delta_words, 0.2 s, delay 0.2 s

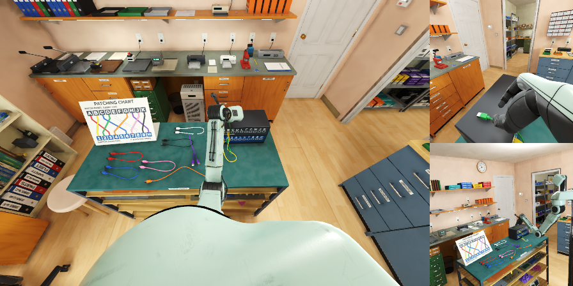R 92 579 667, -14 79 60, 97 0 23, 9, tips 20 36 149, 21 76 150, 8 53 89, -13 48 80. Base. Head -31 52. Camera 1676, 0 79 62, 100 0 0

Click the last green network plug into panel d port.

R left 3 down 15 away 21 tipaway 0 open 6t500496500i500504500m500500500r500500500 B500500500
